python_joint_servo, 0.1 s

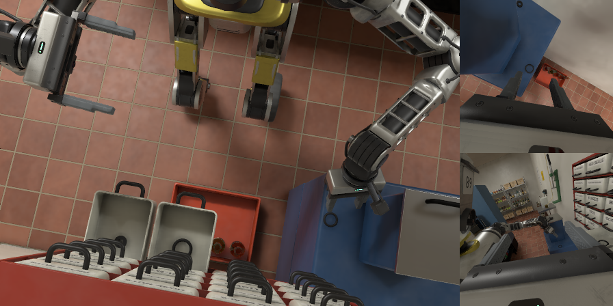R joints 47 31 6 123 -65 82 -5, 333 -120 555, 6 100 -7, 99 -7 -7, 110. L joints 19 63 -22 121 -132 85 53, 439 340 190, 43 8 -90, 28 -96 5, 56. Torso joints 418. Camera 530 82 1206, -16 -2 -99, -18 98 1
right.servo_j([0.828, 0.535, 0.110, 2.153, -1.138, 1.427, -0.095])
right.gripper.move(0.110)
left.servo_j([0.330, 1.094, -0.376, 2.106, -2.300, 1.477, 0.931])
left.gripper.move(0.056)
torso.move(0.418)

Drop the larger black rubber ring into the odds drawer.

left.servo_j([0.335, 0.988, -0.469, 1.990, -2.443, 1.476, 0.991])
